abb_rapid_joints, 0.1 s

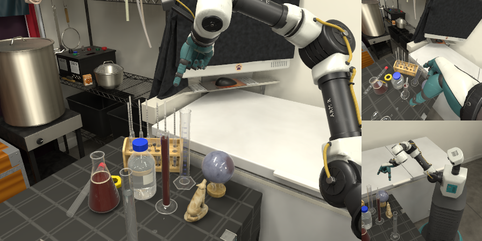R joints 26 133 89 -90 100 -75, 333 -538 503, 35 -13 -93, -34 -94 0, 71, tips 15 -12 123, 15 104 124, 6 43 74, -10 40 66, -21 39 59. Torso joints 246. Camera 464 205 744, -16 -88 -45, -99 17 0
MoveAbsJ [26.5,133.2,88.6,-90.0,100.1,-75.5], vmax, fine, tool0;
g_MoveTo 70.9;
Set_thumb [14.8,-12.3,122.9];
Set_index [15.1,103.7,124.4];
Set_middle [6.0,43.5,74.2];
Set_ring [-9.8,40.0,65.8];
Set_little [-21.3,39.0,59.2];
Set_torso [246.0];

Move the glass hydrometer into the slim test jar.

MoveAbsJ [27.4,133.3,89.5,-89.7,100.8,-75.2], vmax, fine, tool0;
g_MoveTo 71.0;
Set_thumb [14.9,-12.3,122.9];
Set_index [15.0,105.4,123.7];
Set_middle [6.0,43.5,73.7];
Set_ring [-9.9,40.1,65.4];
Set_little [-21.0,39.1,59.2];
